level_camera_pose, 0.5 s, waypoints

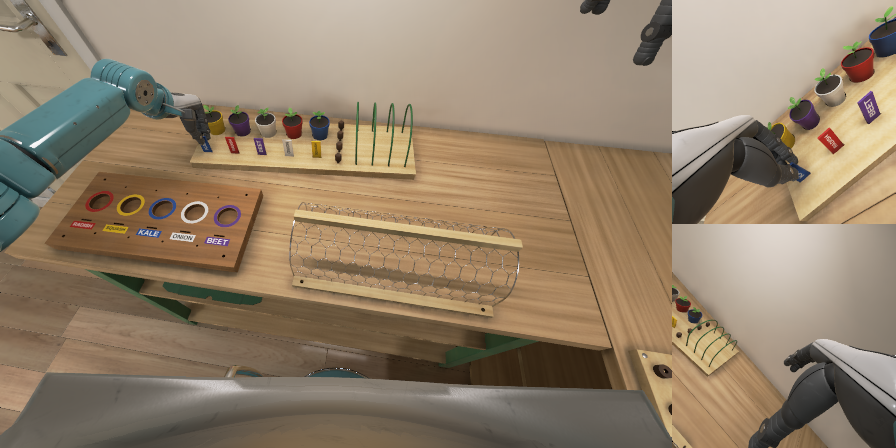R 320 155 362, 0 100 0, 3 0 100, 96, tips 15 -12 123, 21 106 124, 4 106 125. L -326 476 546, 0 100 0, -6 0 -100, 0, tips 15 -38 126, 24 -53 126, 6 -53 126. Base. Head 2 58. Camera 543, 0 85 53, 100 0 0
R580539341500600500503500600096t500500500i500500500m500500500 L419619386500600500494500400000t500500500i500500500m500500500 B500500500 E500500

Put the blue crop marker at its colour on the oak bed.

L418613382500600500493500400000t501493498i500500499m500501499
